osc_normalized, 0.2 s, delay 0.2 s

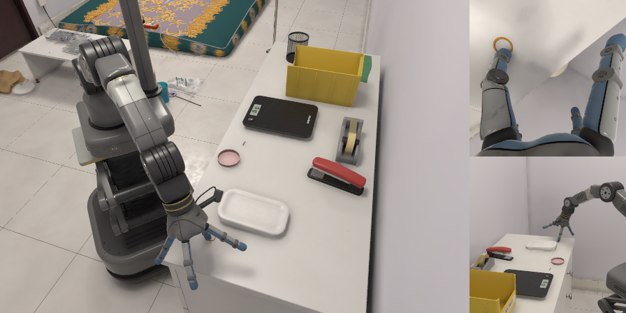R 613 70 38, 45 7 -89, 79 -50 36, 126, tips 0 -74 123, 95 0 110, 0 72 123, -95 0 110. Camera 953 -4 683, -64 30 -71, 44 90 -2

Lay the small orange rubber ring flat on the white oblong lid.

[-0.035, -0.042, -0.007, -0.010, 0.023, -0.022, -1.00, 0.000, 0.000, 0.000, 0.000, 0.000, 0.000, 0.000, 0.000, 0.000, 0.000, 0.000, 0.000]
